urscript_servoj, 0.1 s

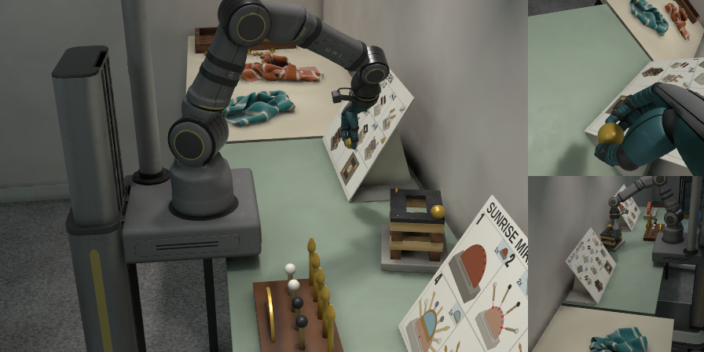R joints 22 17 36 108 20 59 -93, 404 139 184, -2 -18 -98, -12 98 -18, 21, tips 12 23 104, 18 57 105, 3 57 104. Torso joints 555. Base. Camera 100 -1430 836, 6 91 -42, 100 -8 -3
servoj([0.3756, 0.2995, 0.6346, 1.8775, 0.3468, 1.0236, -1.6228])
rq_move(188)
set_thumb([0.012, 0.023, 0.104])
set_index([0.018, 0.057, 0.105])
set_middle([0.003, 0.057, 0.104])
set_torso([0.555])
set_base([0.000, 0.000, 0.0000])

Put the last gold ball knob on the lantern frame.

servoj([0.4836, 0.4980, 0.5718, 1.6745, 0.2957, 1.1927, -1.8528])
rq_move(233)
set_thumb([0.014, 0.041, 0.098])
set_index([0.017, 0.045, 0.102])
set_middle([0.003, 0.051, 0.102])
set_base([0.000, 0.000, -0.0001])
